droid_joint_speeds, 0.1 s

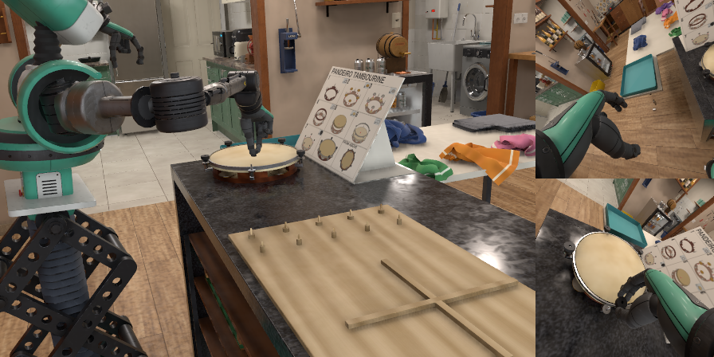R joints 102 63 -96 112 93 -51 -1, 488 -148 100, 1 0 -100, 64 77 1, 17, tips 15 30 124, 24 62 126, 6 63 125, -10 42 56, -22 42 51. L joints 132 99 -74 130 92 -107 43, 307 382 319, 3 -1 -100, -96 -28 -3, 75, tips 15 -2 124, 24 -92 125, 7 -92 125, -10 -40 66, -21 -39 60. Torso joints 281. Base. Camera -96 -1371 444, 43 85 -30, 88 -47 -6

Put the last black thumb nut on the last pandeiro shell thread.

[-0.05, 0.12, -0.03, 0.16, -0.10, 0.06, 0.05, 0.98, 0.000, 0.000, 0.000, 0.000, 0.000, 0.000, 0.000, 0.000, 0.000, 0.000, 0.000, 0.000, 0.000, 0.000, 0.000, 0.00, 0.00, 0.00, 0.00, 0.00, 0.00, 0.00, 0.22, 0.000, 0.000, 0.000, 0.000, 0.000, 0.000, 0.000, 0.000, 0.000, 0.000, 0.000, 0.000, 0.000, 0.000, 0.000, 0.000, 0.000, 0.000, 0.00]
